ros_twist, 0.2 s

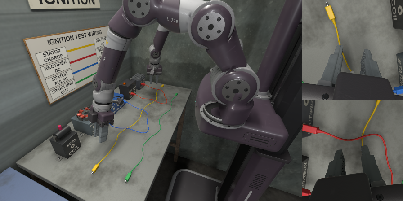R 471 -282 90, 10 -22 -97, -91 -41 0, 30. L 473 286 91, 10 23 -97, 91 -41 0, 33. Base. Camera 119 619 535, 32 -79 -53, -92 -39 1

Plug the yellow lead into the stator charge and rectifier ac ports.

right_twist: {linear: {x: -0.037, y: -0.142, z: -0.001}, angular: {x: -0.01, y: 0.00, z: -0.68}}
right_gripper: {position: 0.035}
left_twist: {linear: {x: -0.036, y: 0.077, z: 0.001}, angular: {x: -0.01, y: 0.00, z: 0.73}}
left_gripper: {position: 0.033}
cmd_vel: {linear: {x: 0.000, y: 0.000}, angular: {z: 0.00}}
